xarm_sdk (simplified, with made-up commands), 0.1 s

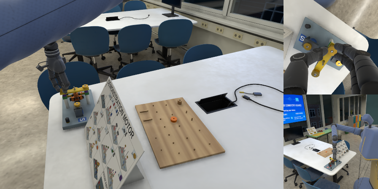R 612 45 148, 1 1 -100, 20 98 1, 15, tips 0 -19 175, 15 18 177, -15 20 178. Base. Camera 123 -710 650, 71 42 -56, 51 -86 -1
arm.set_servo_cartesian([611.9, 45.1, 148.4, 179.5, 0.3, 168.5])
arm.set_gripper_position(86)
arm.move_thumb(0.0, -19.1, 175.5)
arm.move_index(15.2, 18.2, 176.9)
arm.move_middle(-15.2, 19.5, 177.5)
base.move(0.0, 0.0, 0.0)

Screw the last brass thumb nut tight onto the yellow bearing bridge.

arm.set_servo_cartesian([611.3, 46.0, 148.7, 179.5, 0.2, 144.1])
arm.set_gripper_position(3)
arm.move_thumb(0.0, 1.6, 166.0)
arm.move_index(15.2, 3.2, 170.9)
arm.move_middle(-15.2, 2.1, 170.5)
base.move(0.1, -0.1, 0.0)
